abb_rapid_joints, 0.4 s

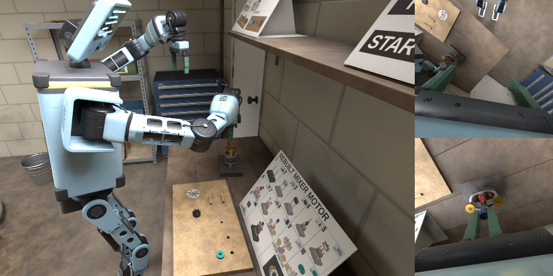R joints 79 24 -60 68 65 -102 69, 570 -208 1008, 0 0 -100, 54 84 0, 16. L joints 121 7 -73 71 -74 115 -109, 432 11 1317, 0 0 -100, 0 100 0, 110. Torso joints 512. Base. Camera -54 -992 1547, 46 74 -48, 84 -54 -2
T_ROB_R: MoveAbsJ [79.1,24.4,-59.8,68.5,64.7,-102.4,69.3], vmax, fine, tool0;
T_ROB_R: g_MoveTo 15.9;
T_ROB_L: MoveAbsJ [121.0,6.5,-72.6,70.7,-74.0,115.1,-108.9], vmax, fine, tool0;
T_ROB_L: g_MoveTo 110.0;
Set_torso [511.9];
Set_base [0.0,0.0,0.0];

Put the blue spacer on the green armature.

T_ROB_R: MoveAbsJ [78.3,24.3,-60.0,68.0,64.2,-101.4,68.9], vmax, fine, tool0;
T_ROB_R: g_MoveTo 6.0;
